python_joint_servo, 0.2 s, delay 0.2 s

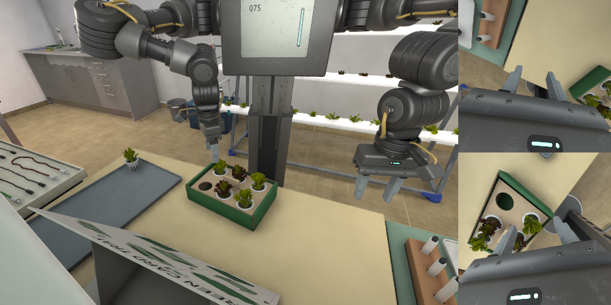R joints 91 22 -116 133 -70 -17 78, 350 -171 135, 0 0 -100, -86 -50 0, 74. L joints 96 33 -113 102 -71 1 -19, 514 255 169, 0 1 -100, 4 -100 -1, 50. Torso joints 824. Base. Camera 926 27 533, -81 -20 -55, -21 98 -4
right.servo_j([1.589, 0.381, -2.030, 2.323, -1.216, -0.294, 1.358])
right.gripper.move(0.074)
left.servo_j([1.679, 0.573, -1.967, 1.784, -1.233, 0.016, -0.338])
left.gripper.move(0.050)
torso.move(0.824)
base.move(0.000, 0.000, 0.000)

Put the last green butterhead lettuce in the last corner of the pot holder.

right.servo_j([1.630, 0.723, -2.101, 2.381, -1.186, -0.316, 1.058])
left.servo_j([1.679, 0.576, -1.967, 1.786, -1.232, 0.015, -0.338])
